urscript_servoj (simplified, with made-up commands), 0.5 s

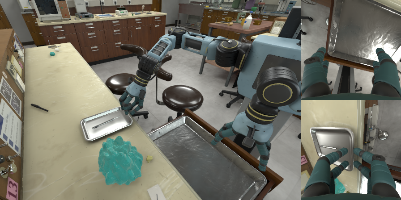R joints 67 101 -73 116 -108 58 41, 452 -494 832, 47 -16 -87, -82 29 -50, 12, tips 19 -15 130, 19 14 130, -19 14 130, -19 -13 130. L joints 93 6 -83 90 -87 97 -6, 407 -61 883, 0 0 -100, 0 -100 0, 112, tips 19 66 131, 19 -66 131, -19 -66 131, -19 66 131. Torso joints 558. Camera 781 -101 1263, -63 -50 -60, -63 78 1
right: servoj([1.1657, 1.7700, -1.2826, 2.0310, -1.8859, 1.0201, 0.7208])
right: rq_move(228)
right: set_thumb([0.019, -0.015, 0.130])
right: set_index([0.019, 0.014, 0.130])
right: set_middle([-0.019, 0.014, 0.130])
right: set_ring([-0.019, -0.013, 0.130])
left: servoj([1.6297, 0.1082, -1.4560, 1.5660, -1.5125, 1.6921, -0.1053])
left: rq_move(0)
left: set_thumb([0.019, 0.066, 0.131])
left: set_index([0.019, -0.066, 0.131])
left: set_middle([-0.019, -0.066, 0.131])
left: set_ring([-0.019, 0.066, 0.131])
set_torso([0.558])

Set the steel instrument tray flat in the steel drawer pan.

right: servoj([1.1358, 1.7383, -1.3103, 1.9943, -1.9200, 0.9714, 0.7343])
right: rq_move(224)
right: set_thumb([0.019, -0.015, 0.131])
right: set_index([0.019, 0.015, 0.131])
right: set_middle([-0.019, 0.014, 0.131])
right: set_ring([-0.019, -0.014, 0.131])
left: servoj([1.6293, 0.1047, -1.4570, 1.5590, -1.5127, 1.6923, -0.1088])
